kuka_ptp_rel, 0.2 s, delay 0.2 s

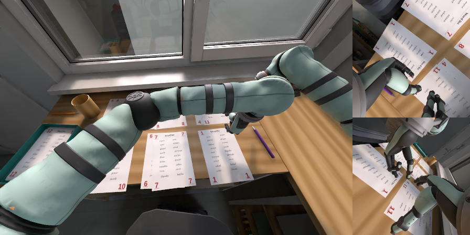R joints 75 59 -42 82 144 -102 -29, 569 -189 87, -4 3 -100, -15 99 4, 81, tips 13 -22 97, 18 101 98, 3 101 99. L joints 104 3 -64 72 109 -122 -45, 512 -147 80, 75 9 -66, 66 8 75, 17, tips 12 -19 105, 13 -60 105, 6 -37 62. Torso joints 121. Base. Head 6 36. Camera 235 7 453, 59 9 -80, 10 -99 -3

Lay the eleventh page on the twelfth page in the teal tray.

R: PTP_REL {A1 -0.35, A2 -3.68, A3 -0.73, A4 -4.29, A5 -1.13, A6 0.01, A7 -1.98}
L: PTP_REL {A1 -1.21, A2 -0.94, A3 -0.11, A4 -2.37, A5 -2.61, A6 1.96, A7 -2.13}
L: GRIP(16.9)
